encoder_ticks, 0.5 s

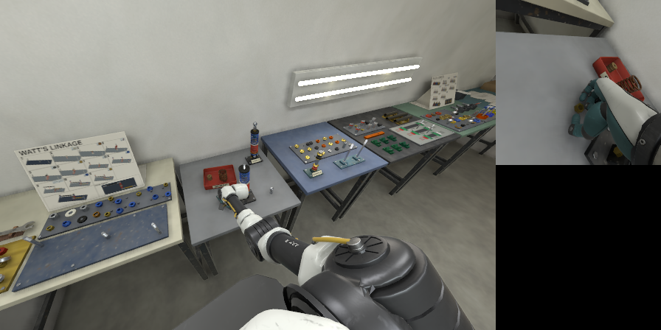R joints 32 2 42 21 -40 -31, 580 -219 -4, 0 0 -100, 95 31 0, 18, tips 17 24 106, 17 70 107, 6 43 74, -10 40 66, -21 40 60. Torso joints 437. Base. Head -32 43. Camera 63 -47 806, 62 -39 -68, -53 -85 0
2411,2076,2526,2287,1590,1696,18,17,24,106,17,70,107,6,43,74,-10,40,66,-21,40,60,437,0,0,2048,1683,2536

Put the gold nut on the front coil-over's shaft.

2414,2078,2523,2294,1588,1687,8,18,29,106,18,62,108,6,43,74,-10,40,67,-21,40,60,437,0,0,2048,1684,2536
